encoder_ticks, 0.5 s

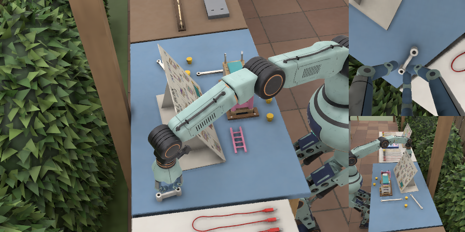R joints -27 60 35 -13 75 -71, 615 284 72, 7 -11 -99, -18 98 -12, 16, tips 0 -29 146, 8 5 147, -8 5 146. Torso joints 196. Base. Camera 548 1048 1164, 1 -70 -71, -99 8 -10
1743,2736,2446,1904,2900,1239,16,0,-29,146,8,5,147,-8,5,146,196,0,0,2048

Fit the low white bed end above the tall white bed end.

1744,2765,2442,1903,2874,1239,33,0,-25,146,22,12,147,-21,12,146,196,0,0,2048
